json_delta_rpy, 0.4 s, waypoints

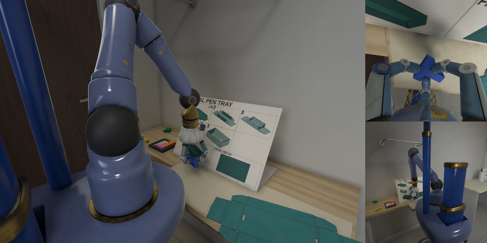R 363 122 55, 1 -1 -100, -20 -98 1, 21, tips 0 -21 132, 16 9 133, -14 8 132. Base. Camera -40 -386 439, 55 77 -32, 80 -59 -3

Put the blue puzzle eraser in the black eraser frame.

{"arm": {"position": {"x": -14.0, "y": 114.6, "z": 1.2}, "rotation": {"roll": 0.5, "pitch": 0.2, "yaw": 9.8}, "grip": 0.05, "thumb": {"thumb_x": 0.0, "thumb_y": 4.2, "thumb_z": -2.1}, "index": {"index_x": -7.5, "index_y": -5.5, "index_z": -5.0}, "middle": {"middle_x": 6.3, "middle_y": -3.0, "middle_z": -4.0}}}
